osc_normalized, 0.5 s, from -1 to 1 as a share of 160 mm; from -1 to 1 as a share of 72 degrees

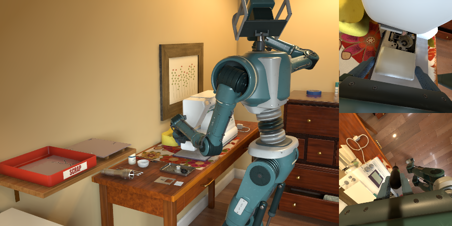R 213 -450 1184, 0 0 -100, -97 24 0, 25. L 434 -72 820, 8 -64 -76, -99 -12 0, 109. Base. Camera -517 1449 1382, 57 -80 -21, -82 -58 -2

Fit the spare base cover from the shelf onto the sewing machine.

[0.000, 0.000, 0.000, 0.000, 0.000, 0.000, 1.00, -0.012, 0.111, 0.127, 0.000, 0.000, 0.000, -1.00, 0.000, 0.000, 0.000]
